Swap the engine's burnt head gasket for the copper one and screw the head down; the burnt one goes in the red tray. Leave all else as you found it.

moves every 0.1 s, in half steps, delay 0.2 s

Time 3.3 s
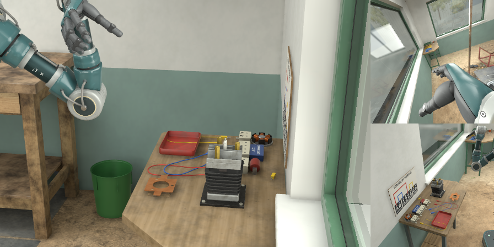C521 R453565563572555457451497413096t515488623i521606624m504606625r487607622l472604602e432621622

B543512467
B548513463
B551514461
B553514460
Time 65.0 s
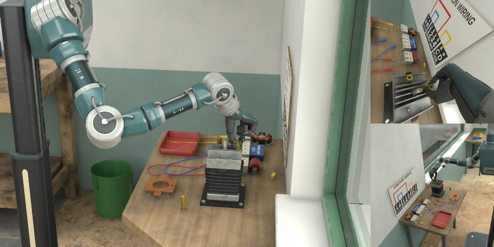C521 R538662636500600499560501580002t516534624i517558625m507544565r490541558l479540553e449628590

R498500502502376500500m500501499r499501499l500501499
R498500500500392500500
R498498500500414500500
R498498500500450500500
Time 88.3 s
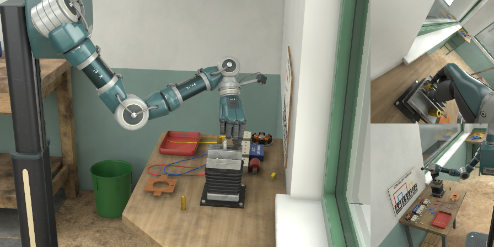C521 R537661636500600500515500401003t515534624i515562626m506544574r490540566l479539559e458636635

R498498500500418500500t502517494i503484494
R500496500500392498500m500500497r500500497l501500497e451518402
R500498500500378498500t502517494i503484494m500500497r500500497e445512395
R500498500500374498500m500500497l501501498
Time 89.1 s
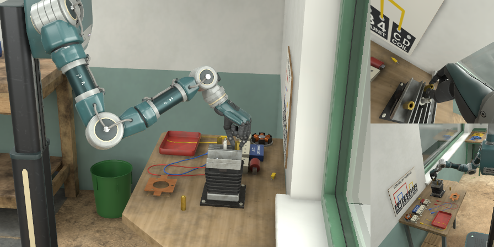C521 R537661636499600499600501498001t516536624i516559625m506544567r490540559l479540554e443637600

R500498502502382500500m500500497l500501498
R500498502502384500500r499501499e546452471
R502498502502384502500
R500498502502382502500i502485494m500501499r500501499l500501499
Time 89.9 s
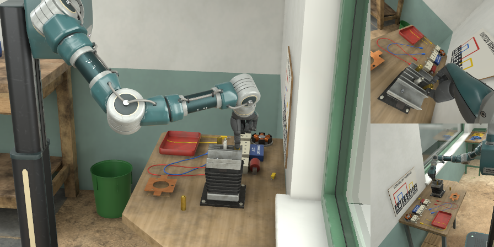C521 R538661635501600500491500600001t517536624i516560625m507545563r490542556l478541551e465617593

R496498503
hold
hold
R496500503500508500500t500508498i501492498
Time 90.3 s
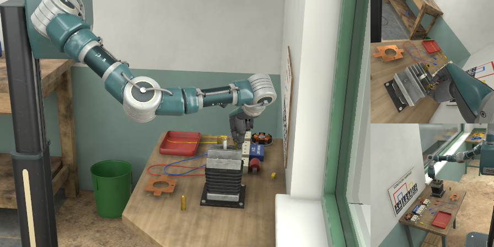C521 R538661635500600501468500595001t517536624i516560625m507545563r489543556l478542550e470613596

R496500503500522500500t501500500i500499500
R496500503498560500500t501499500i500501500e458522464
R498500502498598500500t501499500i500502500
R496498501500618500500t501499500i500502500
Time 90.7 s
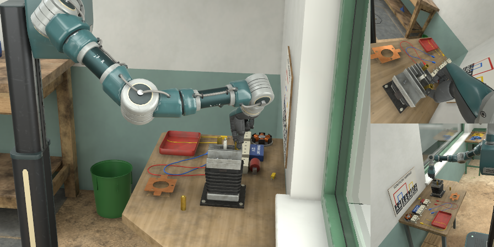C521 R538661636500600500487500599004t517534625i516561625m507545563r489543556l478542550e466616593

R496498503500620500500t501499500i500502500e418548470
R497498505498618502500i500502499e431552500
R499498504496618503500t500498499m500500501r500500501
R501496504495620507500t499497500i499500500m500500502r501497503l500499501e472546539
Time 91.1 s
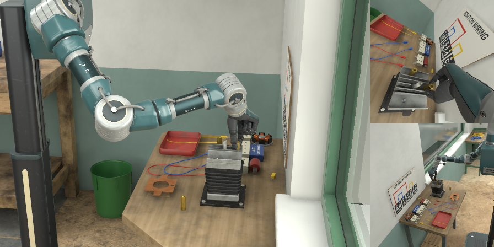C521 R537661635498600499564502577007t517533625i516564625m507545563r489543556l478542550e449625587

R500498502495622509500t498497500m500499507r500498506l500498505
R500498502497626509500m500499505r500499504l500499504
R498498500498628502500r500500503l501499506
R496498503495628497500m500498504r500500502
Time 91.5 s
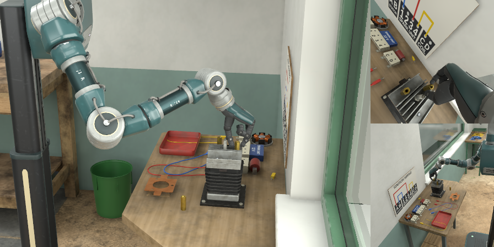C521 R537661636492600501600508503009t516530624i515564625m507544568r490540561l478540554e446634597

R494500503493626493500r500500502l501499504e527518599
R495498505491626493500m500499503r500500502l500500502e544502599
R494498503491626495500m500501502r500500502
R497498505494610499500r500500502
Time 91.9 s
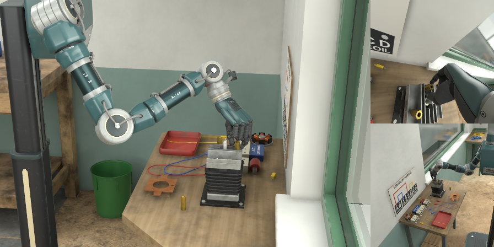C521 R537661636498600503565504424008t516530624i515564625m507542572r490540563l479539559e451638617

R497498505496584501500r500500502e535484606
R494500503496550501500m499501501e515490585
R493502505496522503500
Rm500501501
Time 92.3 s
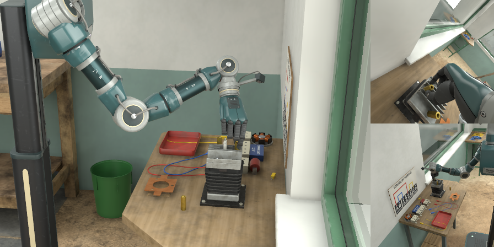C521 R537661636500600501510501400009t516530624i515564625m507543573r490540566l478539559e458636636

R498498500
R498498502500498500500t499501500
R498498502t499505500i500496500
R498498502500498500500
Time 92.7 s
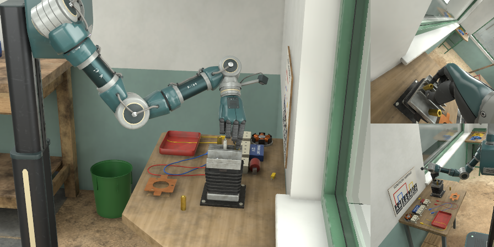C521 R537661636500600500507500400009t515530624i515564625m507544574r490540566l478539559e458636638

R500498502500496500500t500505500i500495500e502498490
R500498502500492500500t500502499i500498499e501500482
R498498500500476500500t501508497i501492497m500500498r500500498l501500499e491508471
R498498502500454500500t502514495i502487495m500500497r500500497l501500497
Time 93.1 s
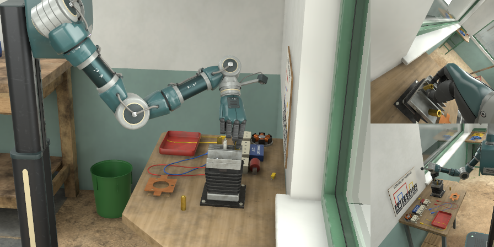C521 R537661636500600500510500401004t514534625i515561626m507544574r490540566l478539559e458636636

R498498500500424498500t502516495i502485495m500500497r500500497
R500498500500396498500m500500497r500500497l501500497
R500498500500380498500t502515495m500500497r500500497
R500498500500374500500m500500497r500500497l501500498
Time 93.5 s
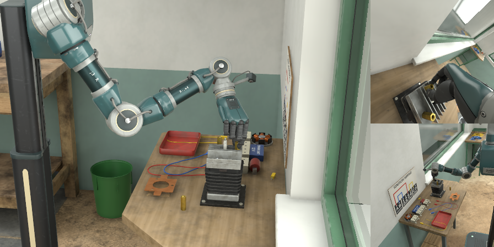C521 R537661636500600500566500424002t515535624i516559625m507544570r490540562l479539556e451640624

R500498502500374500500m500500497r500500497l500500498
R502498502502374500500
R500498502502374500500t501516494m500500497r500501497l500500498
R500498502502374500500
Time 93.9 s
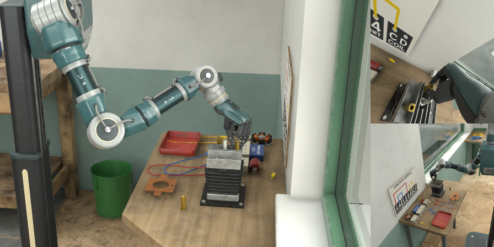C521 R537661636499600499600501492002t516535624i516559625m507544567r490540559l479539554e443638602

R500498502502376500500m500500497l500501498
R500498502502378500500
R500500502502380500500m500501498r499501499l500501499e560452493
R500500502502380500500
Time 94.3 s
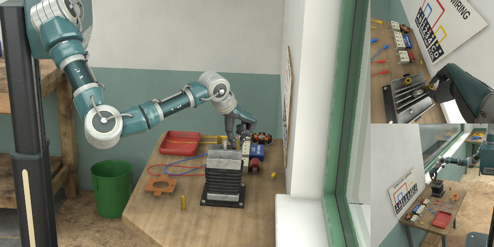C521 R537661636500600498570501572001t516535624i516559625m507544564r490541557l479540552e448627587

R501500504502378502500
R499500504502376502500t500515495r500502499l500501500
R498498502502402502500
R498498502500448502500
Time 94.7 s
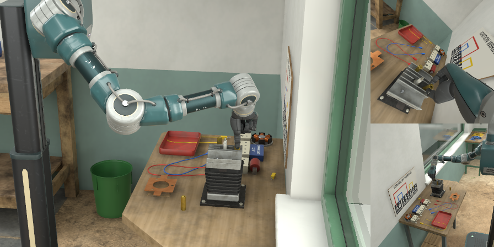C521 R538661636501600500491501600002t516536624i516559625m507545563r490542556l478541551e465617593

hold
hold
R498500502500500500500
hold
